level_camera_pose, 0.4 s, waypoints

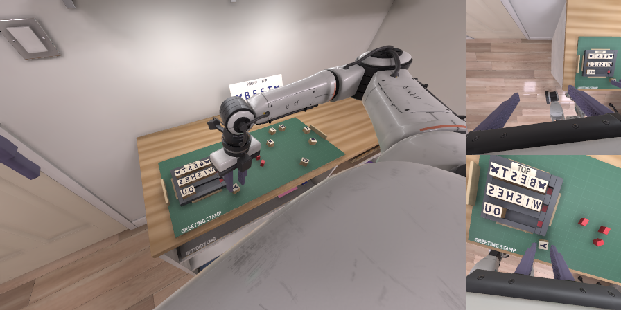R 9 438 273, 0 100 0, 81 0 58, 36. L -377 195 108, 0 100 0, 82 0 58, 128. Base. Camera 492, 0 74 68, 100 0 0
R502609318500600500581500558036 L406549277500600500582500558128 B500500500

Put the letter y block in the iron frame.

R502614318500600500581500559036
